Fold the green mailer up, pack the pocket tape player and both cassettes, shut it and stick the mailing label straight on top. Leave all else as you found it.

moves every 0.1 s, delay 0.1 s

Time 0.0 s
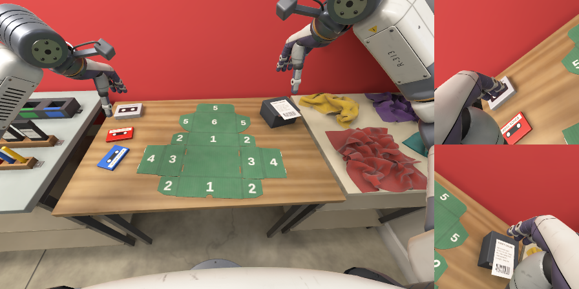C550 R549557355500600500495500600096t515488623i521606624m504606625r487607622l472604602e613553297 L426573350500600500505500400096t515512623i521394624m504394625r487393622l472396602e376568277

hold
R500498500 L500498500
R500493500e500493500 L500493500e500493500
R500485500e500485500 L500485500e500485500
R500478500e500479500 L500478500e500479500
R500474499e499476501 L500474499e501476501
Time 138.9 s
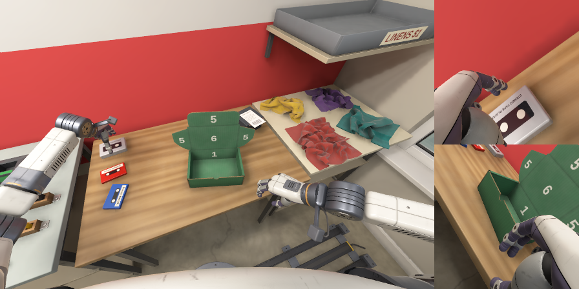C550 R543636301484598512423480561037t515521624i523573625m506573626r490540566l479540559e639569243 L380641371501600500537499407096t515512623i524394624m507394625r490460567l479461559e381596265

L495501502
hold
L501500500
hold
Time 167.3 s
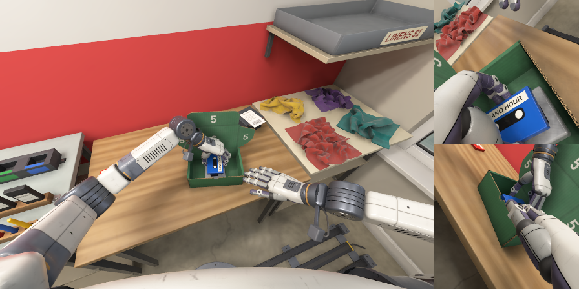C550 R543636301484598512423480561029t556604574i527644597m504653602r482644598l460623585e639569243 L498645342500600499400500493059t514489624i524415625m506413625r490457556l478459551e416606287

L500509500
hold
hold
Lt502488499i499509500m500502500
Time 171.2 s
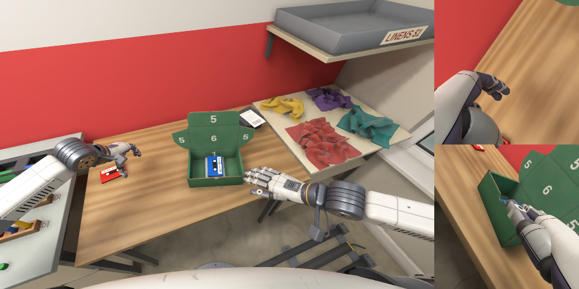C550 R543635301484598512423480561029t556604574i527644597m504653602r482644598l460623585e639569243 L415636336501600500489500401083t515502625i524404625m506404625r490460566l478461559e369589241

L473507503500480501500
L473506503500480500500
L473506503500480500500
L472506503500480500500
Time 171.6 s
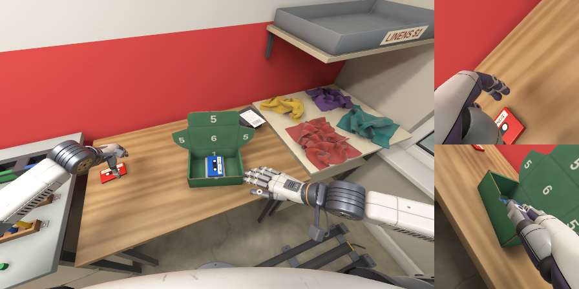C550 R543635301484598512423480561029t556604574i527644597m504653602r482644598l460623585e639569243 L404639337501600500518500402083t515502625i524404625m506404625r490460566l478461559e369590239

L472507503500481501500
L473507503500481501500
L475507503500482500500
L484504502500488500500
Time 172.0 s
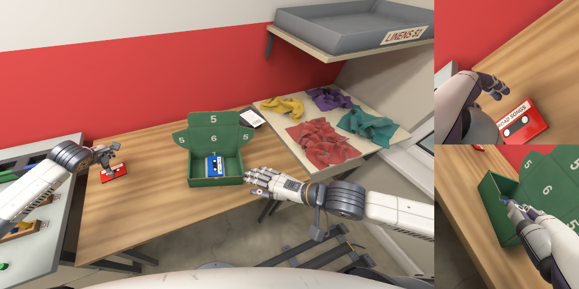C550 R543635301484598512423480561029t556604574i527644597m504653602r482644598l460623585e639569243 L393642339501600500544500410083t515502625i524404625m506404625r490460566l478461559e370593239

hold
hold
hold
L499516501
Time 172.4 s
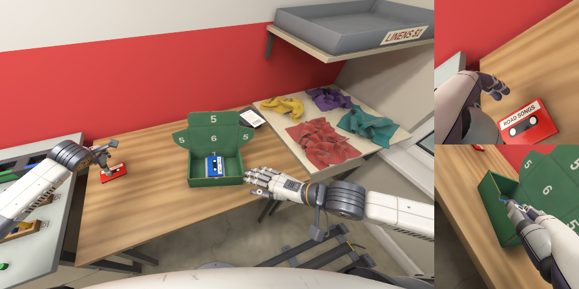C550 R543635301484598512423480561029t556604574i527644597m504653602r482644598l460623585e639569243 L390642339501600500551500414083t515502625i524404625m506404625r490460566l478461559e371594239

L498531503
L499535502
L500528501500500500500
L500517500
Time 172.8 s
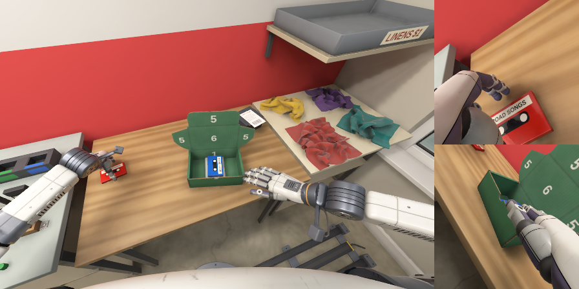C550 R543635301484598512423480561029t556604574i527644597m504653602r482644598l460623585e639569243 L389653340501600500551500414083t515502625i524404625m506404625r490460566l478461559e374598239

hold
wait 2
Lt500496500i500505500m500505500
hold
Lt500496500m500506501
